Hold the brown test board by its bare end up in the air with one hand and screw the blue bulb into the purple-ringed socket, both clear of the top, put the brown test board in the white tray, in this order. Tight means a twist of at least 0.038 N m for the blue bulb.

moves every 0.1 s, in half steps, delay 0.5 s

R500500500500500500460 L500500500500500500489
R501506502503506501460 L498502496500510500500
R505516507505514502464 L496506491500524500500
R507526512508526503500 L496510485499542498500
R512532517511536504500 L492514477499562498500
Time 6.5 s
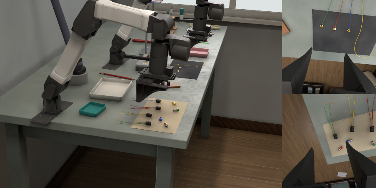C522 R504651608499600501534499594075 L554652747499600500533501594075

R514536518511544504500 L491516473501574497500
R517536519511546504500 L492516471501580497500
R517536519511548504500 L495516467500582496500
R515534520511548504500 L497516467498582496500
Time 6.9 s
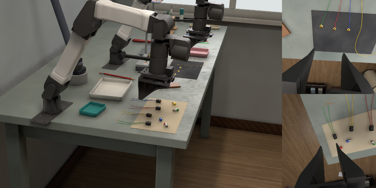C522 R506653609500600503542497591033 L553653746500600499547501588064

R517532519511548506500 L496516465498582496500
R519532518513548505500 L493516464501582497500
R520532517513548505500 L492516460501582497500
R520532515511546506500 L493516457501582497500
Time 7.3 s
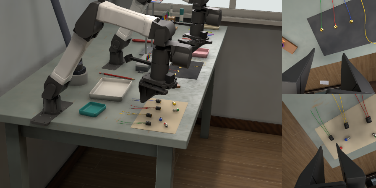C522 R508657613500600509564493577033 L552656741500600500582500557064

R520530515512546508500 L492516456499582498500
R519530514512546508500 L493516453498582496500
R519530514513548510500 L489516450498582496500
R521530513513548510500 L488516446498582496500
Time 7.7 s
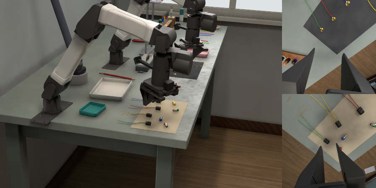C522 R511661616501599514581491558033 L551660735500600500598500519064

R523528512513546510500 L484516444501582497500
R522528510513546510500 L482516443501582497500
R521528508513546510500 L477516440501582497500
R520528507514546512500 L475516441499582498500
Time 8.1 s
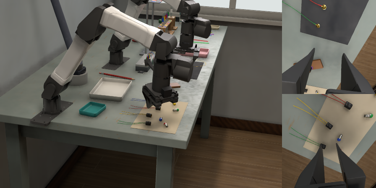C522 R515665618503598520595491531033 L549664726500600500594500465064

R519526505514544512500 L472514445499578498500
R517524504513540510500 L474512450499570498500
R512522502510532509500 L477508462498554496500
R507520501508522508500 L484502472498540496500
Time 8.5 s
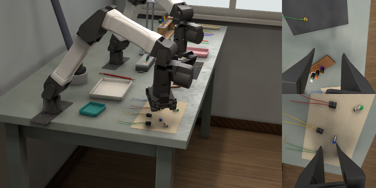C522 R519668620504597525600494505033 L546667716500600500567500426064

R504516500505514507500 L488498483498524496500
hold
L498496496499506498500
R500510500
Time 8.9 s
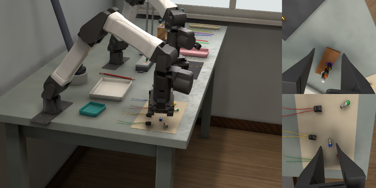C522 R522670621506595530599499483033 L542670708500600500535500406064

hold
L498496494496502495500
L492502492495500493500
L488514492
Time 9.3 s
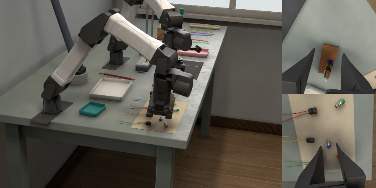C522 R523671621505595530598501480033 L541671707500600500528500404064

L488532497498500496500
L493536499501500497500
L498534501
L500532500
L499532503503500501500
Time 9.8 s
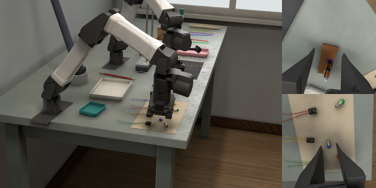C522 R523671621506595530598501480033 L540672706502600499527498404064

L497528503
L495520504
L498518505503500501460
L498518505503500501460
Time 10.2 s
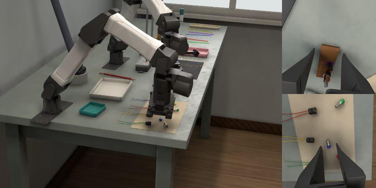C522 R523671621506595530598501480033 L540676706503600498527497404064

L495518504503500501460
L494518502503500503490
L495518504503500503490
L497518503503500503490
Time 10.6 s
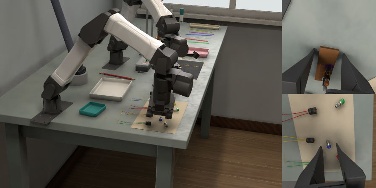C522 R523671621506595530598501480033 L540677705503600497527497404062

hold
L494518502
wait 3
L497496499500498500500
L499478498497492499500
L497472503496472500500
L497470508496450500500
L494480511496434500500
L490492511496430500500
L485510515498438501500
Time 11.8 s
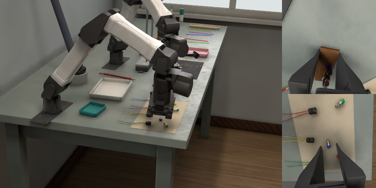C522 R523671621506595530598501480033 L540677706503600498528497404041

L487522514501450502500
L489528509501468502500
L490530507
L492522508
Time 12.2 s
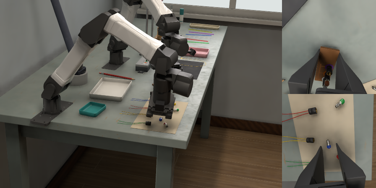C522 R523671621506595530598501480033 L538676709503600499554497416041

hold
hold
L494512502501500502525
L498504501
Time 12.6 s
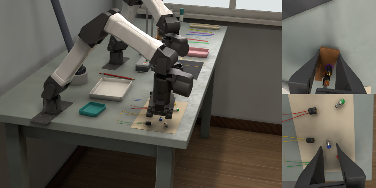C522 R523671621505595530598501480033 L537678710503600498575497434041

L505494491497500497500
L510484483490500498500
L510476487476500510500
L503470492461502526500
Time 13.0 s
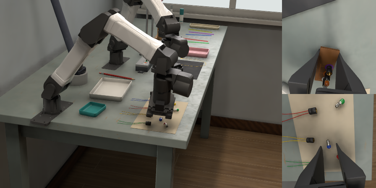C522 R523671621505595530598501480033 L535677712501600500576499435065

L504466494450502535500
L501468497445504539500
L499480498448504542500
L497490499452504545500
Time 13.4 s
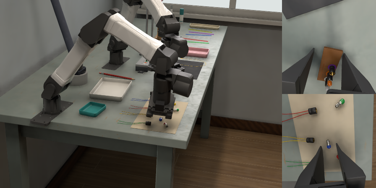C522 R523671621505595530598501480033 L535677711496600495576499435066

L499492498457502538500
L503494497465500530500
L503496497477500518500
hold
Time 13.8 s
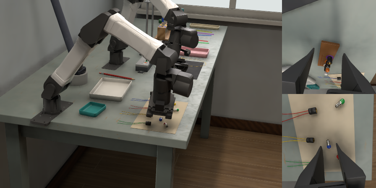C522 R523671621505595530598501480033 L536673710477592468575496434066

L504500498
hold
R498510501503502501500
R498510501503500497500 L501510497503502503500
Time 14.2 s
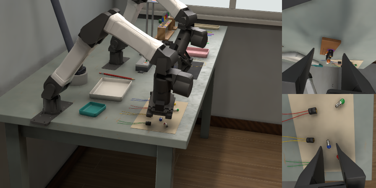C522 R523671621505595530598501480033 L536672710460577450575496434066

R496512500502498495500 L499520498506504504500
R494524501501498497500 L497528503508504503500
R494534501503500501500 L495532504506502504500
R496532500 L494528502
R497528499 L493526503
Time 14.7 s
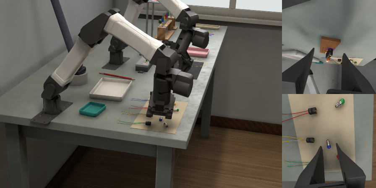C522 R523672621506595530598500480033 L536672710459577450575496434066

R496526502 L493524503
R496526502 L494524502
R496524500 L496524502
R494524501 L496522502
